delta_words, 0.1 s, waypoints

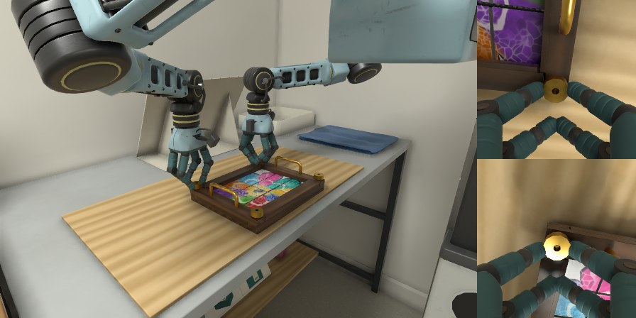R 52 277 764, 0 100 -1, 85 0 -53, 17, tips 18 -16 130, 19 17 130, -19 5 127, -19 -5 127. L -117 277 620, 0 100 0, -62 0 -79, 18, tips 19 16 130, 19 -18 131, -19 -5 127, -19 5 127. Base. Camera 332, 0 34 94, 100 1 0

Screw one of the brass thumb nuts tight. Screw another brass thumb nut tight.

R up 1 away 1 cw 4 close 15t500522490i500465480m500478485r500522485 L right 1 away 1 cw 4 close 15t499482492i500530485m500516491r500484490 B500500500
